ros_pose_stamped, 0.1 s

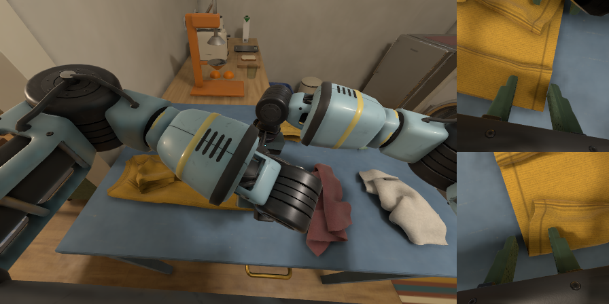R 532 -60 827, 0 10 -99, 1 99 10, 40. L 410 -52 833, 43 10 -90, 0 -99 -11, 40. Base. Head 3 48. Camera 219 4 1222, 67 3 -74, 5 -100 0
right_pose: {position: {x: 0.5322, y: -0.0596, z: 0.8269}, orientation: {x: -0.005, y: -0.999, z: -0.052, w: 0.000}}
right_gripper: {position: 0.0401}
left_pose: {position: {x: 0.4102, y: -0.0524, z: 0.8330}, orientation: {x: -0.974, y: 0.011, z: -0.218, w: 0.053}}
left_gripper: {position: 0.0399}
base: {forward: 0.0000, left: 0.0000, turn_left: 0.000}
head: {pan: 0.052, tilt: 0.838}

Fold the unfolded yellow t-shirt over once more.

right_pose: {position: {x: 0.5317, y: -0.0623, z: 0.8233}, orientation: {x: -0.006, y: -0.999, z: -0.052, w: 0.001}}
left_pose: {position: {x: 0.4102, y: -0.0527, z: 0.8274}, orientation: {x: -0.974, y: 0.012, z: -0.218, w: 0.053}}
base: {forward: -0.0002, left: 0.0002, turn_left: 0.000}
